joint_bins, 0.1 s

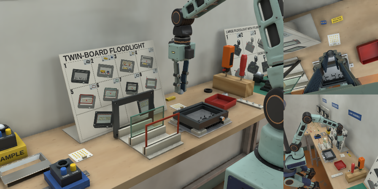R joints 25 24 17 95 -8 63 -6, 514 -109 107, -1 -1 -100, -1 -100 1, 22. Torso joints 231. Base. Camera -226 703 483, 73 -59 -35, -63 -77 0

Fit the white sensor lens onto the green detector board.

124 119 130 135 130 130 134 23 128 128 128 128
